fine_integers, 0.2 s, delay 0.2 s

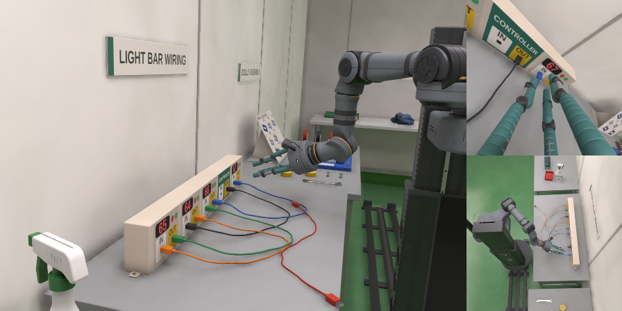R -161 -589 97, -23 -89 -39, -7 -39 92, 30. Base. Camera 1197 -297 442, -94 -27 -21, -28 96 4
-16085,-58914,9746,19668,-2251,-1818,2976,0,0,0

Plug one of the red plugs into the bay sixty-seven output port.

-13423,-54083,9591,19222,-5460,-3872,2976,-3,3,1
